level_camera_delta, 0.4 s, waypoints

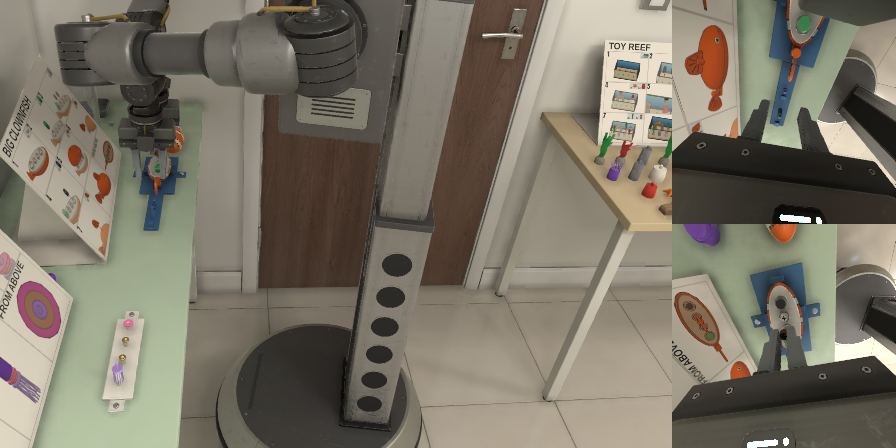R -347 816 1329, -1 100 1, 99 1 15, 10. L -330 795 1198, 0 100 0, 99 0 12, 40. Base. Camera 892, 6 60 80, 100 -9 0

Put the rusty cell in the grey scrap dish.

R440499609521451514491 L500500500 B500500500
